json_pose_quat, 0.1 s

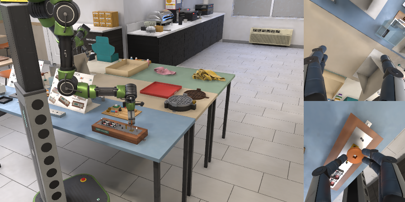R 369 -292 115, -1 -1 -100, -46 -89 1, 34, tips 0 -26 145, 12 26 146, -12 25 147. L 465 679 334, 0 0 -100, -74 67 0, 126, tips 0 75 145, 12 -74 147, -12 -74 147. Base. Camera -400 -1577 902, 54 74 -40, 80 -59 -2
{"right": {"position": [0.369, -0.292, 0.115], "rotation": [0.005, 0.972, -0.234, -0.005], "gripper": 0.034, "thumb": [0.000, -0.026, 0.145], "index": [0.012, 0.026, 0.146], "middle": [-0.012, 0.025, 0.147]}, "left": {"position": [0.465, 0.679, 0.334], "rotation": [0.001, -0.408, 0.913, -0.001], "gripper": 0.126, "thumb": [0.000, 0.075, 0.145], "index": [0.012, -0.074, 0.147], "middle": [-0.012, -0.074, 0.147]}, "base": [0.000, 0.000, 0.000]}

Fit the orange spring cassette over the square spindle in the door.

{"right": {"position": [0.369, -0.292, 0.109], "gripper": 0.019, "thumb": [0.000, -0.015, 0.142], "index": [0.012, 0.017, 0.145], "middle": [-0.012, 0.016, 0.145]}, "left": {"position": [0.465, 0.679, 0.335], "rotation": [0.002, -0.408, 0.913, -0.001]}}
